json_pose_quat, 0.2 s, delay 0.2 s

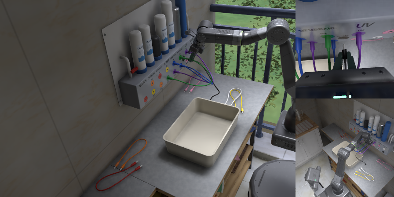R 689 62 1158, 40 -1 -92, -1 -100 0, 12. Base. Camera -15 1428 1992, 51 -64 -58, -83 -54 -13
{"arm": {"position": [0.689, 0.062, 1.158], "rotation": [0.002, 0.979, -0.006, 0.206], "gripper": 0.012}, "base": [0.000, 0.000, 0.000]}

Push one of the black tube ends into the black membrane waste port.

{"arm": {"position": [0.709, 0.062, 1.158], "rotation": [0.004, 0.979, -0.012, 0.203], "gripper": 0.000}}
